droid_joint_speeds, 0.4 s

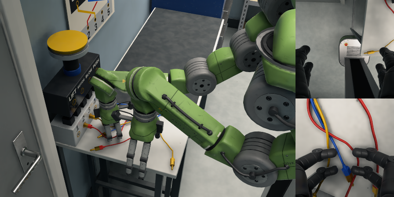R joints -20 20 21 52 139 119 35, 540 -39 -1, -5 -4 -100, -56 83 0, 25, tips 19 -20 130, 18 21 130, -18 19 130, -18 -21 131. L joints -9 -57 96 78 110 159 -150, 357 152 187, 0 0 -100, 0 -100 0, 126, tips 18 74 147, 18 -74 147, -18 -74 147, -18 74 147. Torso joints 748. Base. Camera 185 722 932, 21 -71 -67, -95 -30 3

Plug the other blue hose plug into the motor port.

[0.00, 0.00, 0.00, 0.00, 0.00, 0.00, 0.00, 0.91, 0.000, 0.005, 0.000, 0.000, -0.009, -0.002, 0.000, -0.011, -0.001, 0.000, 0.008, 0.000, 0.00, 0.00, 0.00, 0.00, 0.00, 0.00, 0.00, 0.00, 0.000, 0.000, 0.000, 0.000, 0.000, 0.000, 0.000, 0.000, 0.000, 0.000, 0.000, 0.000, 0.000, 0.000, 0.000, 0.000]
